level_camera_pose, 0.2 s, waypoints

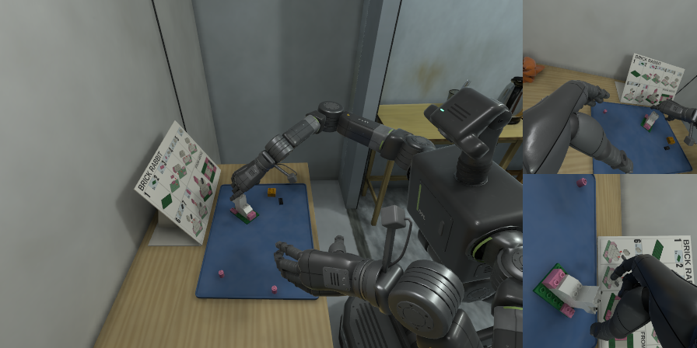R -110 678 753, -38 85 37, -70 0 -72, 51, tips 15 1 124, 15 91 124, 6 43 74, -10 40 66, -21 40 59. L 68 453 345, -7 54 84, 99 -4 11, 96, tips 15 12 123, 21 -106 124, 4 -106 125, -13 -107 122, -28 -104 102. Camera 789, -4 62 78, 100 6 0
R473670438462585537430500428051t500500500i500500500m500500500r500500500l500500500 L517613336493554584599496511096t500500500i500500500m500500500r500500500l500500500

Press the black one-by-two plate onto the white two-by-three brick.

R480670441462588529443502418026t501519483i501482484l500500499
